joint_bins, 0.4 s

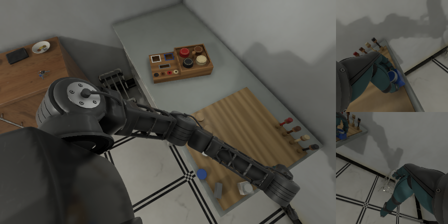R joints -54 54 47 131 58 -57 14, 367 -465 928, 0 0 -100, 100 0 0, 96, tips 15 -12 123, 21 106 124, 4 106 125, -13 107 122. L joints 42 -1 -59 69 2 -77 66, 600 -54 804, 0 -1 -100, -99 -16 0, 41, tips 15 -19 124, 23 -74 126, 6 -75 125, -10 -41 64. Torso joints 358. Base. Head 72 64. Camera 179 59 1501, 14 42 -90, 95 -31 0

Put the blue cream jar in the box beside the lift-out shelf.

128 128 128 128 128 128 128 255 128 128 128 128 128 128 128 128 128 128 128 128 133 134 137 152 132 102 124 66 129 126 127 128 130 127 128 130 127 128 128 126 128 128 128 128 128 128
